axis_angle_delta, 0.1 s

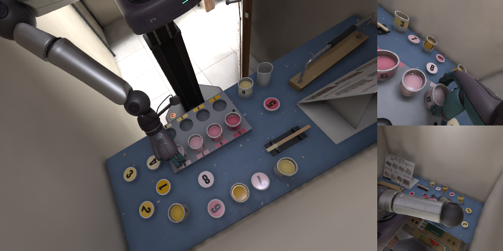R 475 -186 74, 0 0 -100, 100 -3 0, 47, tips 15 16 124, 24 78 125, 6 78 125, -10 43 56, -22 42 51. Base. Camera 733 -88 697, -47 -2 -88, 43 87 -25

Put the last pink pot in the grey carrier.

position: 0.0 0.1 -0.3; rotation: -0.93 -0.17 -0.32 0.1; gripper: 3.3; thumb: 0.2 3.0 -0.7; index: -0.2 -1.5 -0.3; middle: 0.0 -1.5 -0.4; ring: 0.0 -0.1 0.0; little: 0.1 0.0 0.0
base: 0.0 0.0 0.0
